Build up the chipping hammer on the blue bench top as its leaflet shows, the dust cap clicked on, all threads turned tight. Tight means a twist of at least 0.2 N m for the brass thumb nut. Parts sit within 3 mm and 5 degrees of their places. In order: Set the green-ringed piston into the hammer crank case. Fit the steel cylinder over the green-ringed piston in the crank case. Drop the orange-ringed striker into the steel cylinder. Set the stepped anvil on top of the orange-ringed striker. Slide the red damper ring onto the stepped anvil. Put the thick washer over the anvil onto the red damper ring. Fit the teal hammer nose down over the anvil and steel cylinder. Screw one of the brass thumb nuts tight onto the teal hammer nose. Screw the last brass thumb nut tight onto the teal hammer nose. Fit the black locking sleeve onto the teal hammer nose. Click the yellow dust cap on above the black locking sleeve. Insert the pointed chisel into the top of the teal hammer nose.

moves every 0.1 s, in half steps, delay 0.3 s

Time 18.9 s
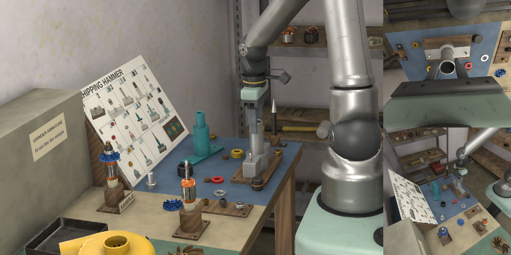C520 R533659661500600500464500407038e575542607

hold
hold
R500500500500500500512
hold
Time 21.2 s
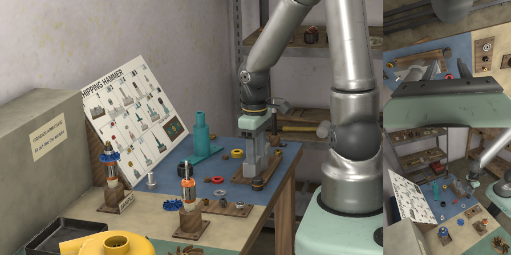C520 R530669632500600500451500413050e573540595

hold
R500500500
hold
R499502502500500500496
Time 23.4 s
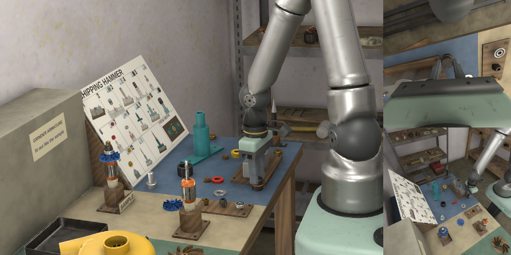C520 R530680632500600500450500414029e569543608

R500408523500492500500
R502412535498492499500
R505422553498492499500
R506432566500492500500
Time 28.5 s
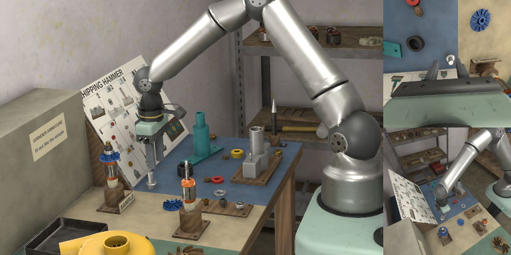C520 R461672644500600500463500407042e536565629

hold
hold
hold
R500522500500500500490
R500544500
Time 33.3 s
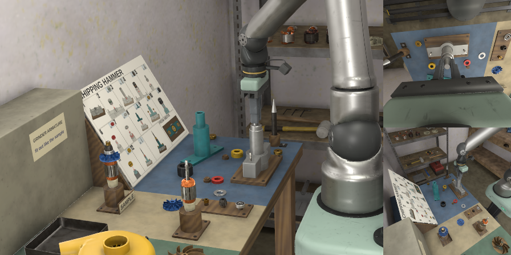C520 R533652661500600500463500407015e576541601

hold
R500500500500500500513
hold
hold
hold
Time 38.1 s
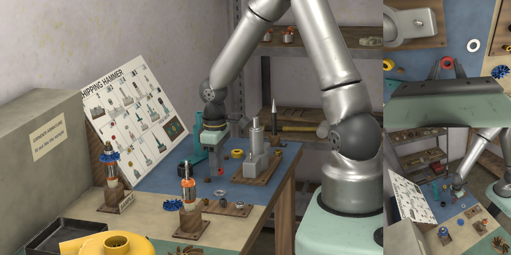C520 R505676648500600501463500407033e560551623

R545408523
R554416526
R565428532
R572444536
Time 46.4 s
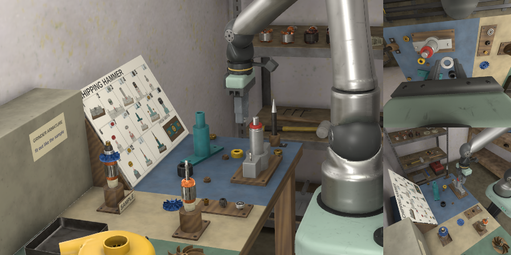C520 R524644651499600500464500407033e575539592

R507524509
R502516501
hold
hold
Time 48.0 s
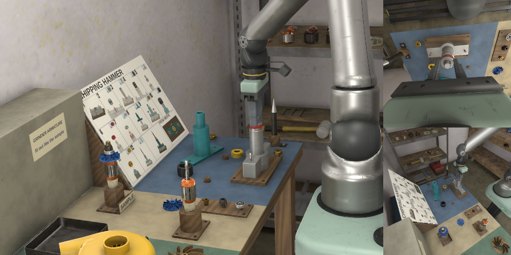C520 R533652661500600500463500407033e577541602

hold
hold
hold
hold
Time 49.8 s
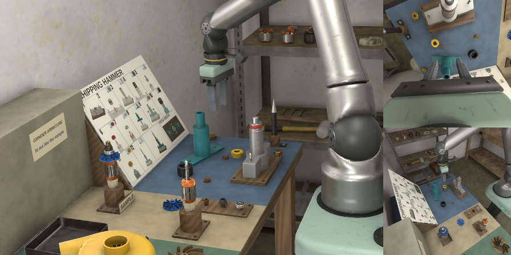C520 R507646683500600500444500417046e568552627

R479506518502506501500e486516516
R488504509
hold
hold
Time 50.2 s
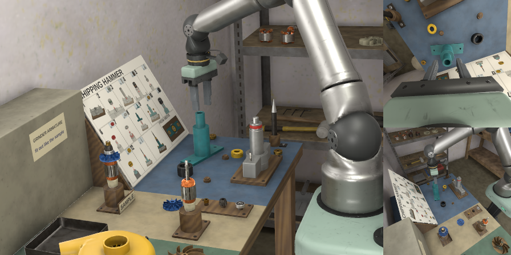C520 R495649692500600499437500422046e560560638

hold
R502518501
R502538501
R502548501
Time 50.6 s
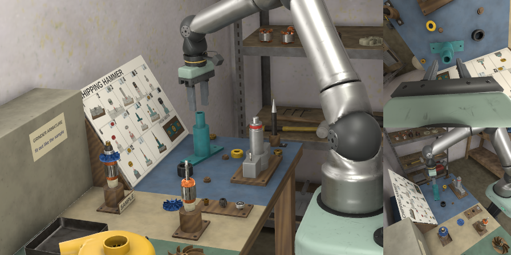C520 R494649693500600500437500422046e560561639

R500546500
R500534500
R500522500
R500510500
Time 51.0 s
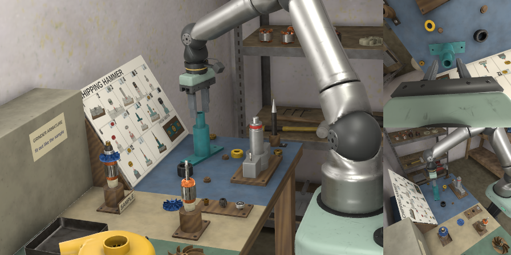C520 R495657693500600500437500422046e558563641

hold
hold
R500500500500500500460
R498500499500500500460
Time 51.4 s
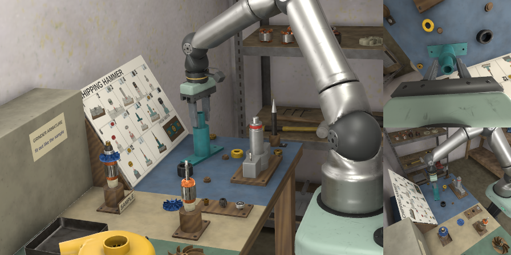C520 R495662693500600500437500422046e558564642

R498500499500500500460
hold
hold
hold
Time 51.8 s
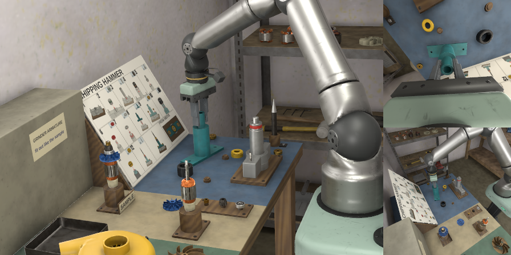C520 R495662693500600500437500422028e558564642

R503474499500498500500
R508446494500496500500
R521422484501492503500
R534412472500488500500
R543408464500488500500
R548414462500488500500
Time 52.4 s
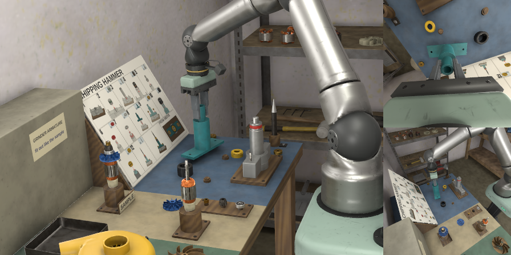C520 R497652691500600500440500420028e561559637

R553420458500486500500
R555424454500486500500
R558428451500488500500
R563434448501488498500
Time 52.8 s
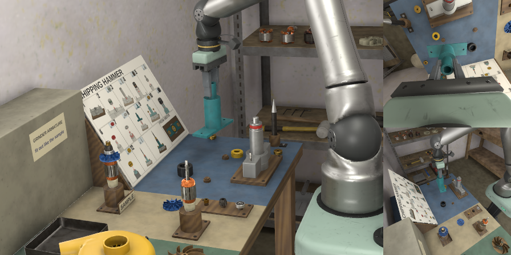C520 R505635684500600500447500415028e567551627

R566444445501488498500
R569454444500488500500
R565468449498488499500
R554482456499490497500
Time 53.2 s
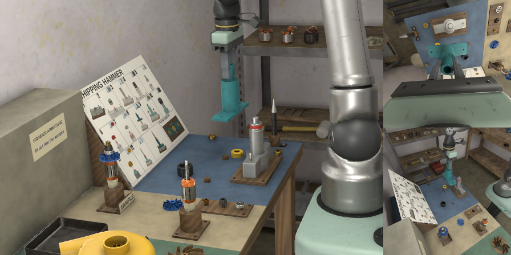C520 R519620673500600500456500410028e574543607

R534500472501494498500
R518512485
R508510496
hold
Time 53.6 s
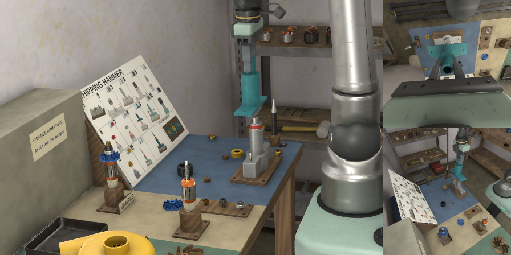C520 R532615662500600500463500407028e576539585

hold
R500498500
R500500500
R500512500
R500524500
R502524501
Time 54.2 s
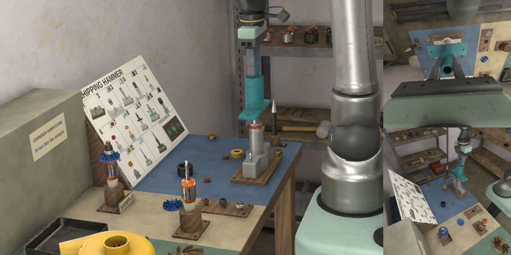C520 R533617661500600500463500407028e576539584

R503520499
R500526500500498500500
R498534499
R500532500
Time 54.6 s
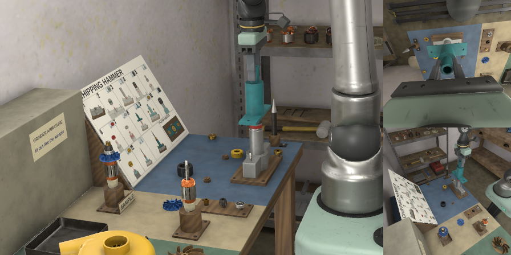C520 R533621661500600500463500407028e576539585

R501528498
R501526498
R500526500
R500532500
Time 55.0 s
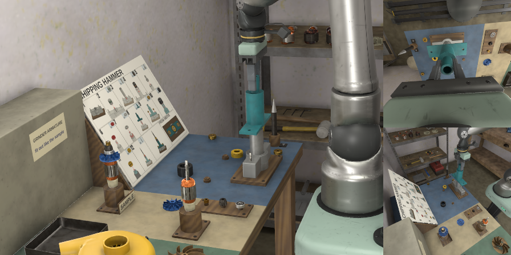C520 R533629661500600500464500407028e576539588

R500538500
R500536500
R500528500
R501526498
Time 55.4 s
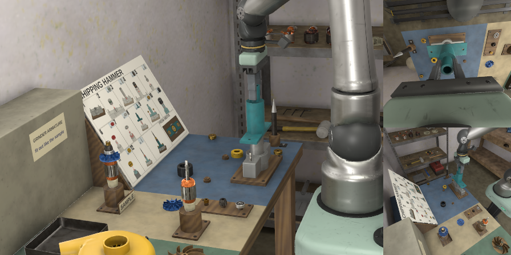C520 R533636661500600500464500407028e576540592

R500524500
R500524500
R500524500e507502522
R500514500e507502515
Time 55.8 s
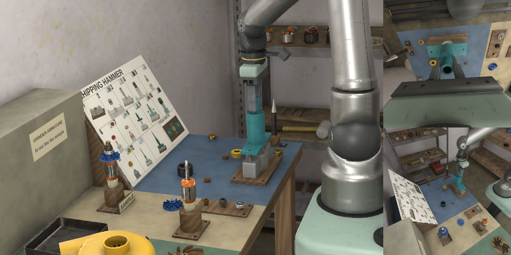C520 R533643661500600500464500407028e576540596

hold
R499498497500500500500
hold
R500500500500500500512
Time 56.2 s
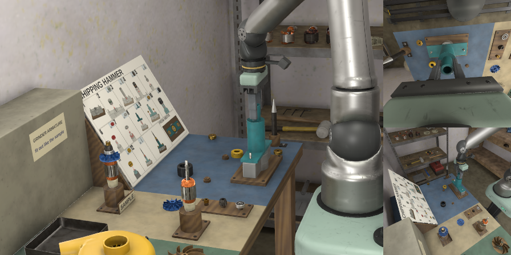C520 R533648661500600500464500407028e577540599

hold
hold
hold
hold
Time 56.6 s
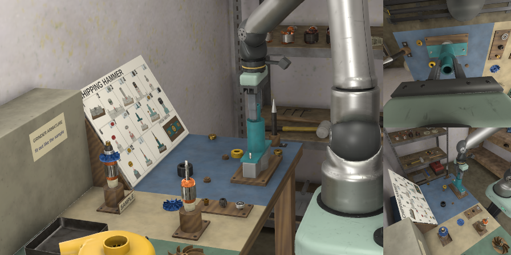C520 R533648661500600500464500407040e577540599

hold
R500472500500500500503
R499444504500498500500
R490430522500486500500
R479434546500474500500
R469470570500468500500
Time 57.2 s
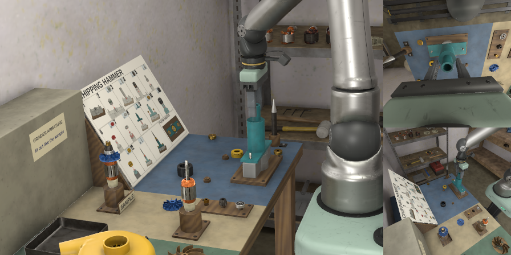C520 R533641661500600500465500406043e576540595

R461512584500466500500
R461540592500464500500
R460550588500464500500
R461556584500466500500
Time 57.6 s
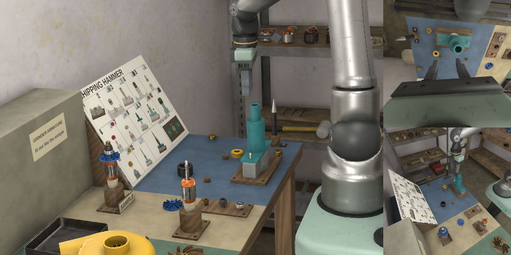C520 R526634676500600500487500401043e577543608

R462562582500466500500
R463566578501466503500
R464570576501464503500
R467574573502464501500
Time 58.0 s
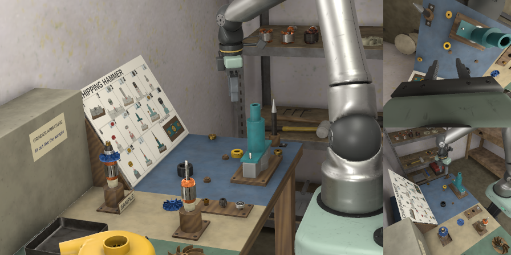C520 R519645692501600499510499401043e575551627

R468578571502466501500e479578575
R467578569502466501500e477582570
R469576568502466501500
R471570558502468501500
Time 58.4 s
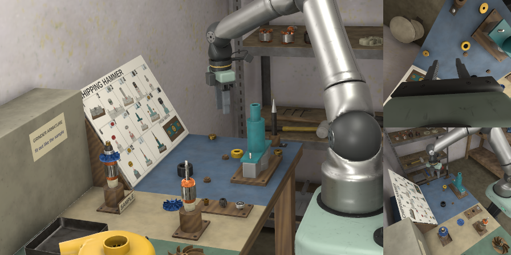C520 R510662711500600499539499408043e569570651

R478560549502474501500
R483542536502482501500
R489526524502488501500
R493512513
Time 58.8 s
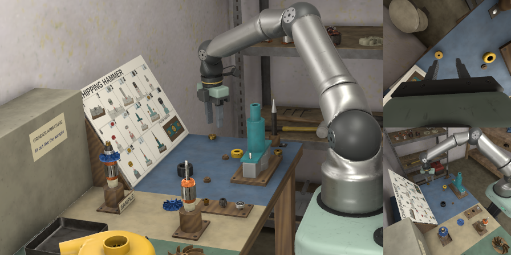C520 R504677724500600499559499420043e563587663

hold
R500500500
hold
R500504500
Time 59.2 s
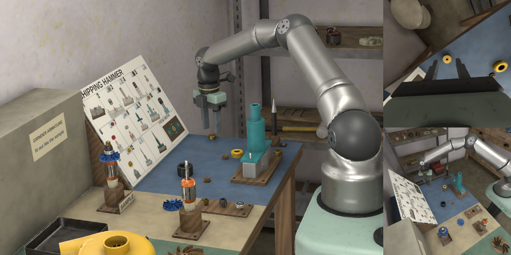C520 R503681727500600500564500423043e561592665

R500516500
R500528500500498500500
R500528500
R500520500
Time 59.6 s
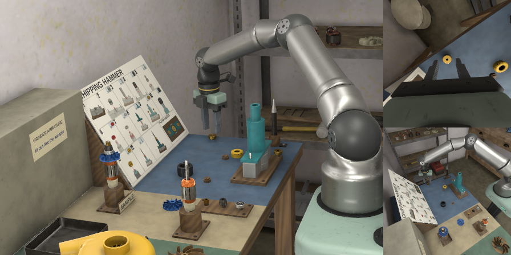C520 R503681727500600500564500423043e561592665

R500510500
hold
hold
R500500500500500500460
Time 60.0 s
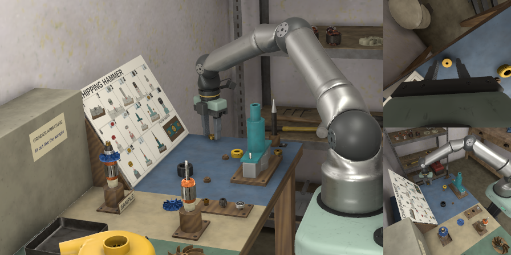C520 R503687727500600500564500423043e561594666

R500500500500500500460
R500500500500500500465
hold
hold
hold
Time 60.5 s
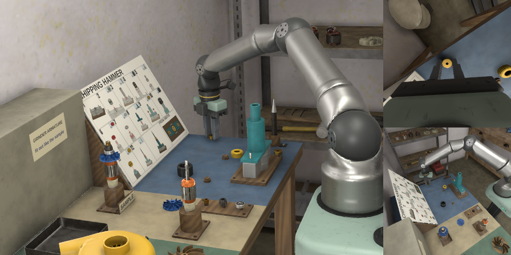C520 R503687727500600500564500423025e560595666

R503474491500496500500
R507448479500488500500
R513432458500480500500
R517428440500474500500
R521424431500470500500e547426457
R522426427498470499500
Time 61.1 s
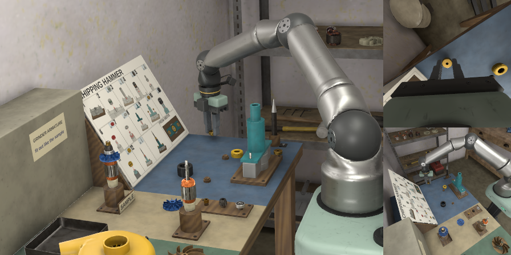C520 R504679723500600500569500428025e564586662

R523428425498470499500
R523428423498470499500
R523430423498470499500
R523434423498470499500
